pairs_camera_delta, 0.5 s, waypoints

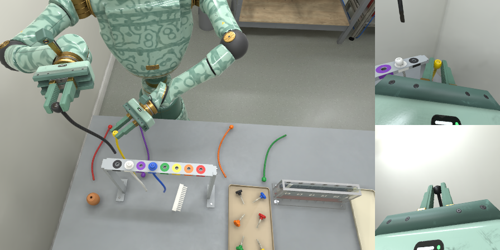R -253 -39 486, 17 68 -71, -98 15 -9, 18. L -239 26 845, -74 64 -21, -66 -65 38, 18. Base. Camera 1109, 0 -51 -86

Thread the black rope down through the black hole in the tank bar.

R: grip=-18 | L: position x=+0 y=+0 z=+0 grip=-18
